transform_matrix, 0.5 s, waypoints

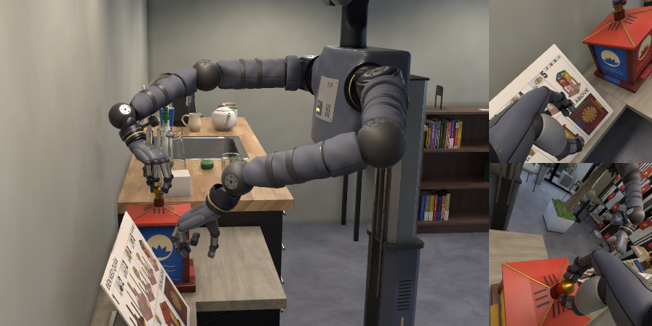R 573 -60 269, -4 6 -100, -62 78 7, 25, tips 15 27 125, 24 67 126, 6 68 125, -10 40 66, -21 39 59. L 522 252 203, -7 -12 -99, -87 50 0, 44, tips 15 -17 124, 23 -76 126, 6 -77 126, -10 -40 66, -22 -39 59. Base. Camera 771 1583 735, -25 -94 -23, -97 26 1
right matrix: -0.784 -0.619 -0.040 0.573 -0.621 0.782 0.063 -0.060 -0.008 0.074 -0.997 0.269; gripper: 0.025; thumb: 0.015 0.027 0.125; index: 0.024 0.067 0.126; middle: 0.006 0.068 0.125; ring: -0.010 0.040 0.066; little: -0.021 0.039 0.059
left matrix: -0.493 -0.868 -0.066 0.522 -0.859 0.497 -0.120 0.252 0.137 -0.002 -0.991 0.203; gripper: 0.044; thumb: 0.015 -0.017 0.124; index: 0.023 -0.076 0.126; middle: 0.006 -0.077 0.126; ring: -0.010 -0.040 0.066; little: -0.022 -0.039 0.059
base: 0.000 0.000 0.000

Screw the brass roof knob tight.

right matrix: -0.770 -0.637 -0.044 0.572 -0.639 0.768 0.055 -0.061 -0.001 0.070 -0.998 0.269; gripper: 0.006; thumb: 0.016 0.047 0.118; index: 0.023 0.055 0.123; middle: 0.006 0.056 0.122; ring: -0.010 0.040 0.061; little: -0.021 0.040 0.056
left matrix: -0.493 -0.868 -0.067 0.521 -0.859 0.497 -0.124 0.250 0.141 -0.003 -0.990 0.203; middle: 0.006 -0.076 0.126; ring: -0.010 -0.041 0.065; little: -0.021 -0.039 0.060
base: 0.000 0.000 -0.001
